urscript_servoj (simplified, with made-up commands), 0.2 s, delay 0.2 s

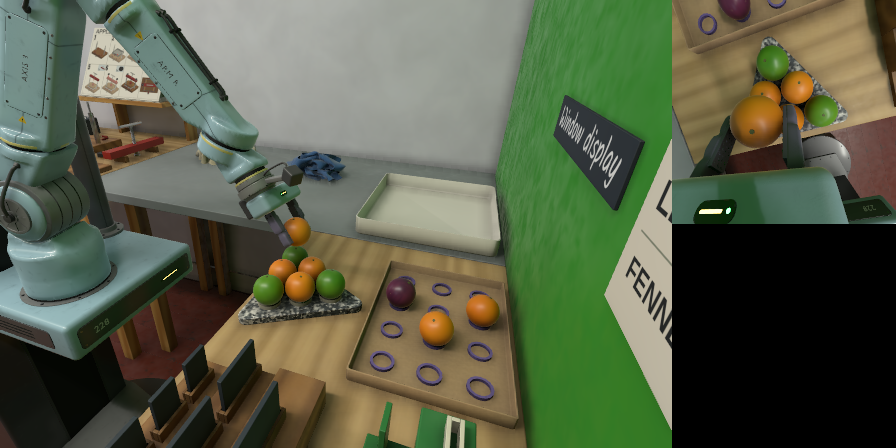R joints -11 16 7 130 -92 19 -81, 516 87 120, 57 -9 -82, -10 -99 4, 51. Torso joints 474. Base. Camera 773 -408 426, -29 85 -45, 94 33 2
servoj([-0.1878, 0.2856, 0.1245, 2.2701, -1.5989, 0.3392, -1.4216])
rq_move(73)
set_torso([0.474])
set_base([0.000, 0.000, 0.0000])

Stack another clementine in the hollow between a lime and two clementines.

servoj([-0.1950, 0.2813, 0.1312, 2.2819, -1.5765, 0.3503, -1.4353])
rq_move(74)
